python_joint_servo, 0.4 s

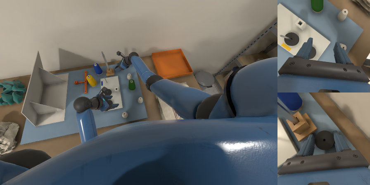R joints -8 39 40 41 -56 113, 708 6 38, 35 59 -73, 86 -51 0, 57. L joints -5 -16 135 30 -99 129, 358 89 134, 24 -52 -82, -91 -41 -1, 63. Torso joints 666. Base. Camera 79 0 792, 41 -12 -90, -27 -96 1
right.servo_j([-0.144, 0.685, 0.690, 0.708, -0.977, 1.972])
right.gripper.move(0.057)
left.servo_j([-0.092, -0.274, 2.360, 0.520, -1.731, 2.257])
left.gripper.move(0.063)
torso.move(0.666)
base.move(0.000, 0.000, 0.000)

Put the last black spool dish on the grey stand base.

right.servo_j([-0.145, 0.685, 0.689, 0.707, -0.974, 1.972])
right.gripper.move(0.052)
left.servo_j([-0.309, -0.407, 2.472, 0.476, -1.688, 2.316])
